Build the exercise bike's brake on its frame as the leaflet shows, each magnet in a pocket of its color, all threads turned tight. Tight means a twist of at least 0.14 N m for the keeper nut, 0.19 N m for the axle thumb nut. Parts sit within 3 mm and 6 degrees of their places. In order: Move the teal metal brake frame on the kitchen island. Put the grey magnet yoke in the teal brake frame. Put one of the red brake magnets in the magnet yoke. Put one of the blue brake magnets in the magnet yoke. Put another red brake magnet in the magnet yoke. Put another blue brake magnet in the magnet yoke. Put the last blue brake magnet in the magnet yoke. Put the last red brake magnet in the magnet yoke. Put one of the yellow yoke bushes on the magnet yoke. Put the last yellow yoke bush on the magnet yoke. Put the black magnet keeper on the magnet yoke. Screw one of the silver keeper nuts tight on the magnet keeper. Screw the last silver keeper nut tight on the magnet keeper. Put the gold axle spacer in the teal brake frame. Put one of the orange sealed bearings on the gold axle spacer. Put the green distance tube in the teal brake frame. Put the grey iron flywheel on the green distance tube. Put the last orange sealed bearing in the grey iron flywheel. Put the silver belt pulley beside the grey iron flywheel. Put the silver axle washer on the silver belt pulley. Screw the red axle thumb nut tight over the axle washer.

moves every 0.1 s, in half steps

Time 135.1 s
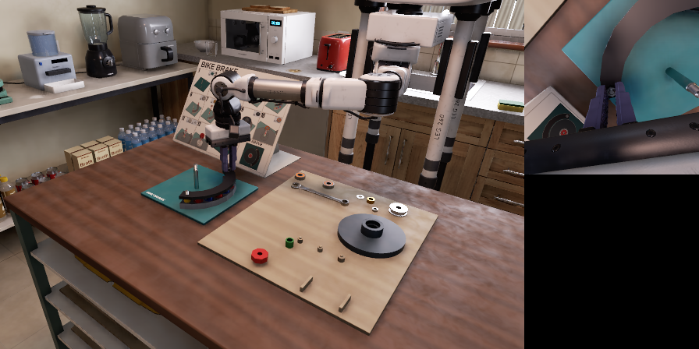C528 R480621487501600500408501462012e567559463

R502500499500620500500
R502500499499620498500
R502500499499620498500
R502500499499620498500e496516500
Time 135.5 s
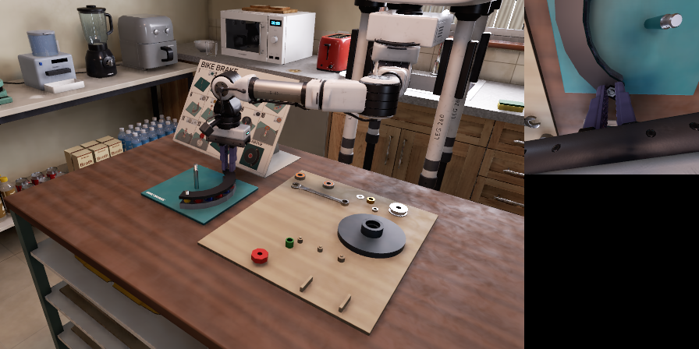C528 R480621487500600500411501546012e567560463

R502500499501620497500
R502500499501620497500
R502500499499620498500
R502500499499612498510
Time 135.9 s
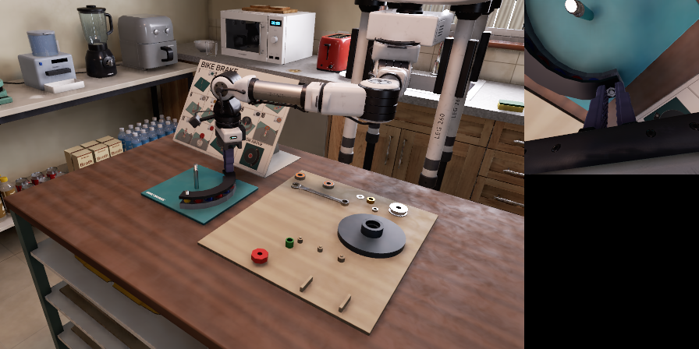C528 R480621487501600500477500597012e567562463

R502500499499572498500
R502500499500528500500
hold
R500500500
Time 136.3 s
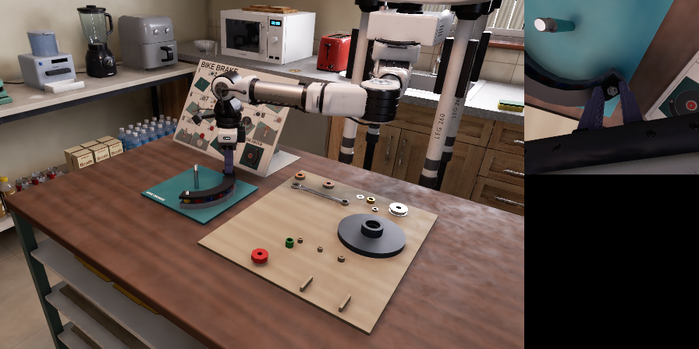C528 R480621486501600500499500600022e567563463

hold
hold
hold
R500500500500452500500
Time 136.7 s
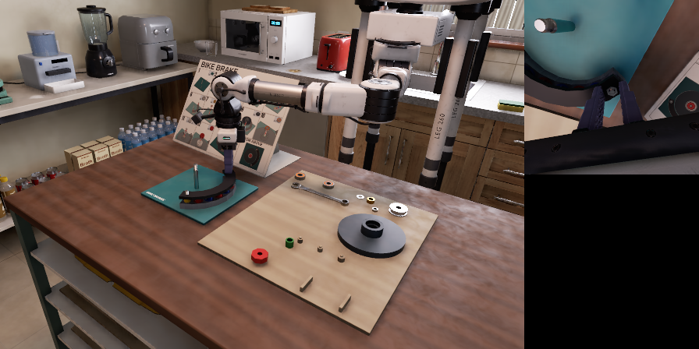C528 R480621486501600500496500600022e567562463

R500500500500404500500
R500500500500382500500
R500500500500380500500
R500500500500380500500
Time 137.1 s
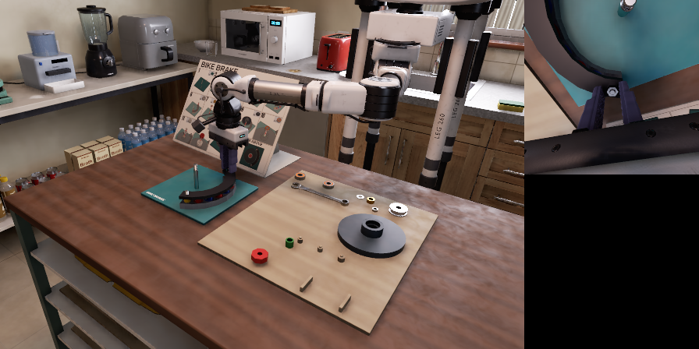C528 R480621486501600500423501563022e567561463

R500500500500380500500
R500500500500380500500
R500500500498378501500
R500500500498378501500
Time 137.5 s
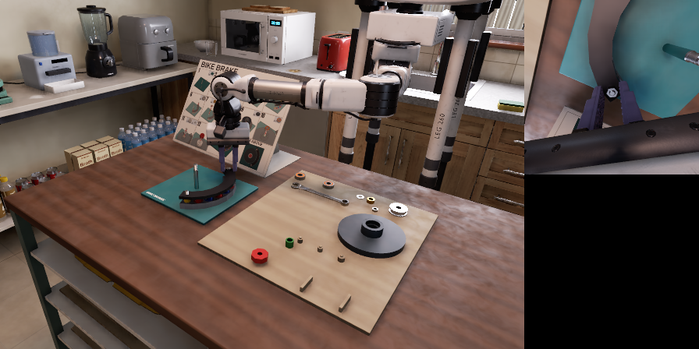C528 R480621486501600499402501481022e567559463

R500498500500380500500e498500501
R500500500500380500500
R500500500500380500500
R498500501498380501500
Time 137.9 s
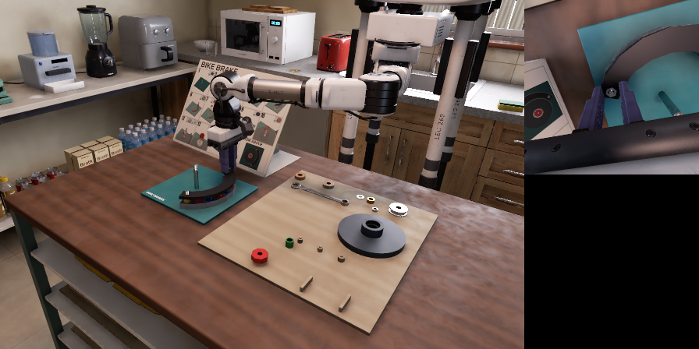C528 R480621486502600500452501413022e566559464

R500500500498380501500
R500500500499380503500
R500500500499380503500
R500500500500380500500
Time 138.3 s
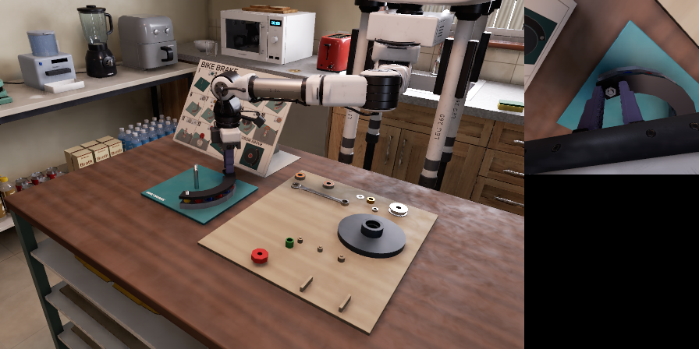C528 R480621486501600499536499407022e567556464

R501500502500380500500
R500500500500380500500
R500500500498380501500
R500500500498380501500
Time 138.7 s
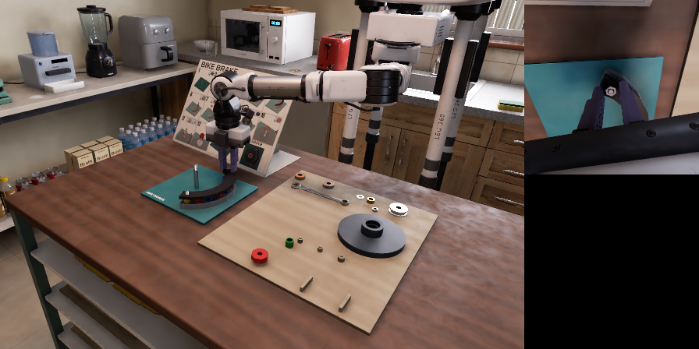C528 R480621486501600499594499467022e566554464

R500500500500380500500e503492501
R500500500501380502500
R500498500500388500478
R500498500500428500500
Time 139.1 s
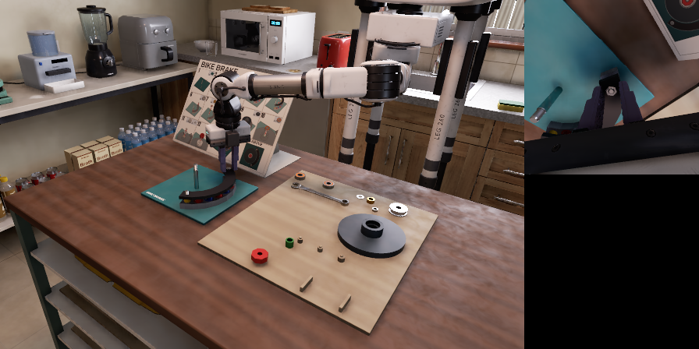C528 R480621486501600500589499546022e566551465

R500500500500472500500
hold
hold
R500500500
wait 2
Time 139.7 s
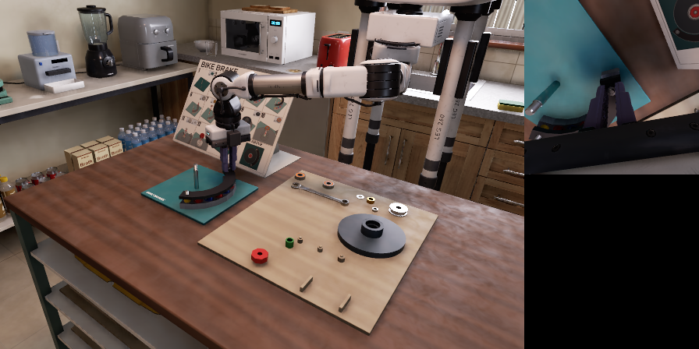C528 R480621486501600500586499551012e566551465

R500500500500548500500
R500500500500596500500
R500500500500618500500
R500500500500620500500
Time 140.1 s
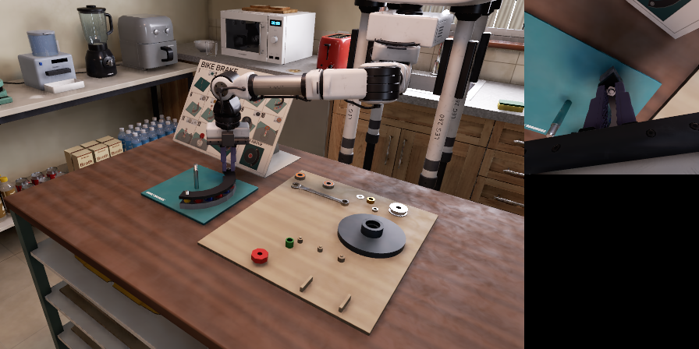C528 R480621486501600500600499498012e566553464

R500500500500620500500
R500500500500620500500
R502500499499620498500
R502500499499620498500
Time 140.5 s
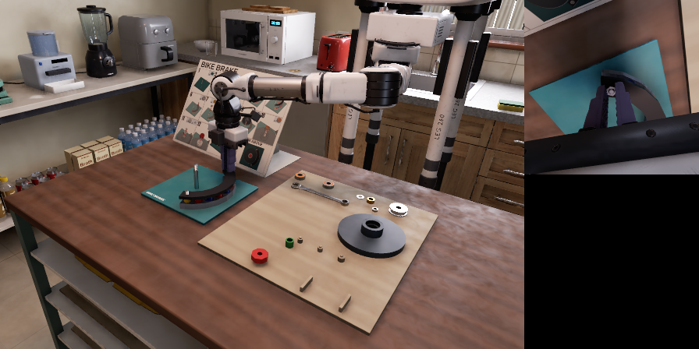C528 R480621487501600500563499422012e567555464

R502500499499620498500e501516497
R502500499501620497500
R502500499501620497500
R502500499499620498500
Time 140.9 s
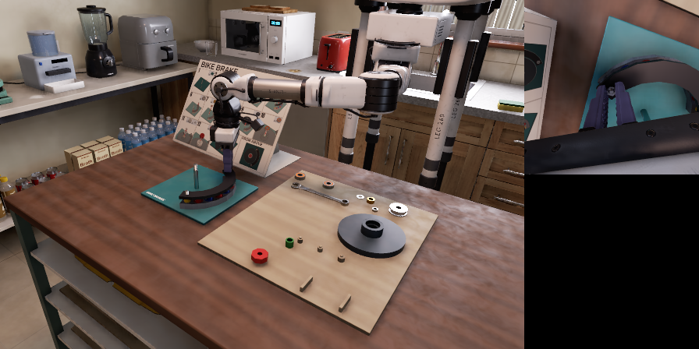C528 R480621487501600500481500402012e566558464

R502500499500620500500
R502500499502620499500
R501500497501620497500
R501500497499620498500
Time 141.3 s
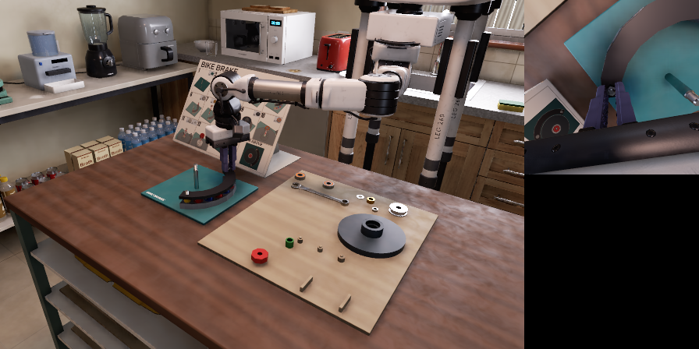C528 R480621487501600500418501442012e566559463

R501500497500620500500
R501500497500620500500
R501500497499620498500
R501500497499620498500
